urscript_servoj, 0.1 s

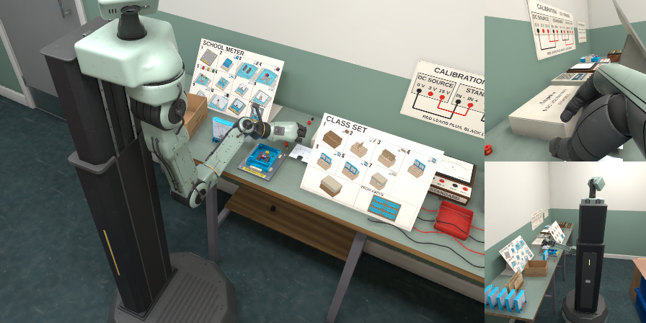R joints -82 6 99 -55 -55 104, 307 593 887, 24 74 -63, 95 -2 33, 15, tips 19 32 149, 21 80 150, 8 53 90, -13 48 80. Torso joints 614. Base. Camera 626 -711 1947, -29 67 -68, 91 42 2
servoj([-1.4258, 0.1028, 1.7270, -0.9548, -0.9577, 1.8098])
rq_move(222)
set_thumb([0.019, 0.032, 0.149])
set_index([0.021, 0.080, 0.150])
set_middle([0.008, 0.053, 0.090])
set_ring([-0.013, 0.048, 0.080])
set_torso([0.614])
set_base([0.000, 0.000, 0.0000])

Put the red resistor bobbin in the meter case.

servoj([-1.4119, 0.2440, 1.6043, -0.8166, -1.0149, 1.7069])
rq_move(221)
set_index([0.020, 0.081, 0.150])
set_middle([0.008, 0.053, 0.089])
set_ring([-0.013, 0.048, 0.079])
